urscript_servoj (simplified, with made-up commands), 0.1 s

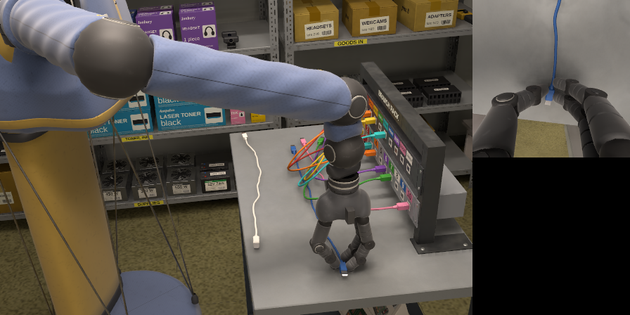R joints 98 46 -119 91 -68 4 110, 812 -399 22, 1 -3 -100, 91 41 0, 6, tips 0 -16 176, 15 12 177, -15 13 178. Torso joints 776. Base. Camera 882 -1336 802, -25 83 -49, 96 25 -7
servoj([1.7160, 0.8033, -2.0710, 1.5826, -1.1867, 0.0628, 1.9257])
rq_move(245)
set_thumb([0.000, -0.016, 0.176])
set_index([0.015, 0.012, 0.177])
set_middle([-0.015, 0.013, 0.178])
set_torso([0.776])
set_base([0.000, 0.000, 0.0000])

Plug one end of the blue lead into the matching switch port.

servoj([1.7165, 0.8058, -2.0698, 1.5865, -1.1867, 0.0615, 1.9274])
rq_move(254)
set_thumb([0.000, -0.004, 0.171])
set_index([0.015, 0.005, 0.174])
set_middle([-0.015, 0.003, 0.174])
set_base([0.000, 0.000, 0.0004])
